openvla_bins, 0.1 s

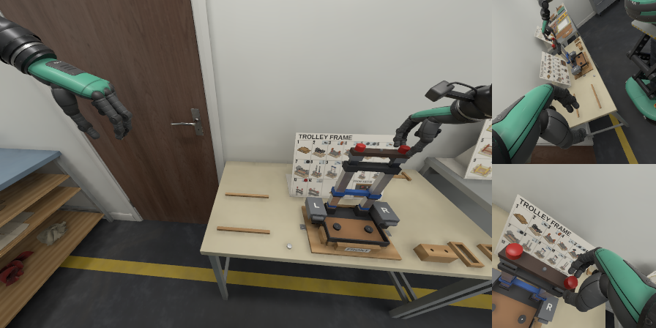R 453 -47 464, -1 78 62, 16 -62 77, 31, tips 15 24 124, 24 70 125, 6 70 125, -10 40 66, -21 39 60. L -299 -68 353, 1 78 62, -100 6 -6, 38, tips 15 -20 125, 24 -73 125, 7 -74 126, -10 -40 66, -21 -39 60. Base. Head 5 35. Camera 1375, -1 -78 -62

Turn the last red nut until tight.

128 128 128 128 127 127 84 128 128 128 128 128 128 128 128 128 128 128 128 128 128 128 128 128 128 128 128 128 102 128 128 128 128 128 128 128 128 128 128 128 128 128 128 128 128 128 128 128 128
